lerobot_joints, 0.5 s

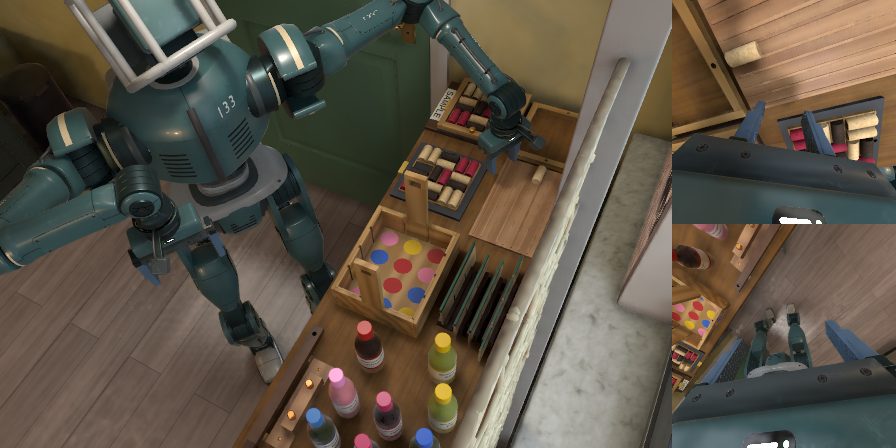R joints 115 39 -86 119 -63 97 -97, 333 -115 352, 0 0 -100, 0 -100 0, 110. L joints 94 109 -117 97 82 -67 -4, 236 609 66, 0 5 -100, 10 -99 -5, 51. Torso joints 489. Base. Camera 968 6 1221, -55 13 -82, 42 90 -13
{"right_j1.pos": 115.1, "right_j2.pos": 38.7, "right_j3.pos": -85.8, "right_j4.pos": 119.3, "right_j5.pos": -63.1, "right_j6.pos": 97.2, "right_j7.pos": -96.9, "right_grip.pos": 100, "left_j1.pos": 94.1, "left_j2.pos": 108.9, "left_j3.pos": -116.7, "left_j4.pos": 97.1, "left_j5.pos": 82.5, "left_j6.pos": -66.9, "left_j7.pos": -3.7, "left_grip.pos": 46, "t1.pos": 489.2, "forward.pos": 0.0, "left.pos": 0.0, "turn_left.pos": 0.0}

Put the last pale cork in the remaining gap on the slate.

{"right_j1.pos": 115.0, "right_j2.pos": 38.7, "right_j3.pos": -85.8, "right_j4.pos": 119.4, "right_j5.pos": -63.1, "right_j6.pos": 97.2, "right_j7.pos": -96.9, "right_grip.pos": 100, "left_j1.pos": 95.5, "left_j2.pos": 96.5, "left_j3.pos": -120.0, "left_j4.pos": 74.2, "left_j5.pos": 94.8, "left_j6.pos": -66.5, "left_j7.pos": 5.2, "left_grip.pos": 46, "t1.pos": 489.1, "forward.pos": -0.1, "left.pos": 0.1, "turn_left.pos": 0.0}
